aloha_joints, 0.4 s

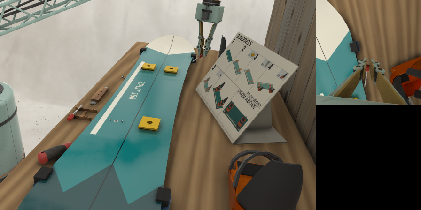R joints 46 66 35 -2 82 -23, 757 -772 50, -6 3 -100, -39 -92 0, 12. Torso joints 20. Base. Camera -760 -725 483, 88 10 -46, 15 -99 7
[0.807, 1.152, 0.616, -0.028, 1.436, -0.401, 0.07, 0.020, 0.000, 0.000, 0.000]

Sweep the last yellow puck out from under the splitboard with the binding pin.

[0.806, 1.149, 0.628, -0.027, 1.416, -0.411, 0.00, 0.020, 0.000, 0.000, 0.000]
